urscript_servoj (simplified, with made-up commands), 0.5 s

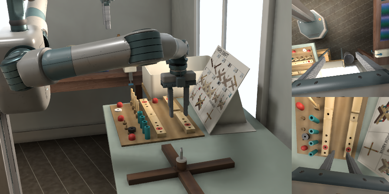R joints 105 29 -111 96 -78 76 -27, 628 -142 87, 0 -1 -100, 100 1 0, 47. L joints 2 118 13 103 121 -97 18, 425 542 345, 0 0 -100, 0 100 0, 128. Torso joints 623. Base. Camera 267 -1494 673, 16 93 -34, 98 -18 -4
right: servoj([1.8293, 0.5058, -1.9364, 1.6810, -1.3683, 1.3200, -0.4711])
right: rq_move(162)
left: servoj([0.0312, 2.0605, 0.2310, 1.7928, 2.1095, -1.6931, 0.3077])
left: rq_move(0)
set_torso([0.623])
set_base([0.000, 0.000, 0.0000])

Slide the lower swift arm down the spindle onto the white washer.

right: servoj([1.7690, 0.1942, -1.8853, 1.3951, -1.3298, 1.3381, -0.4371])
left: servoj([0.0324, 2.0597, 0.2306, 1.7951, 2.1098, -1.6924, 0.3095])
set_base([0.000, 0.000, 0.0001])
